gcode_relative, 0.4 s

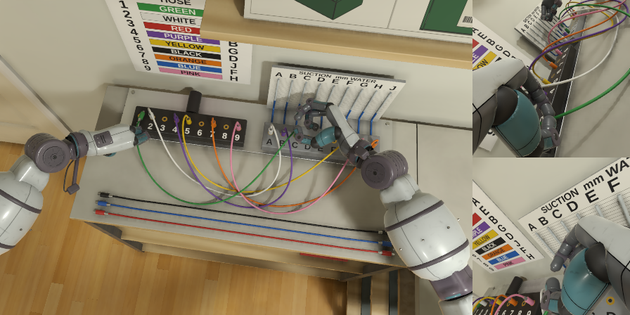R 939 -78 143, -1 92 -39, 100 1 0, 3, tips 24 42 133, 26 76 135, 9 54 93. L 860 342 54, 42 -16 -89, -41 84 -35, 0, tips 24 -49 134, 28 -65 136, 9 -55 80. Base. Camera 478 -9 1094, 34 6 -94, 16 -99 -1

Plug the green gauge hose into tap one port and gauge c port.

T2 G91 G1 X-36.5 Y19.9 Z0.7 A3.4 B9.4 C10.2 S0.0
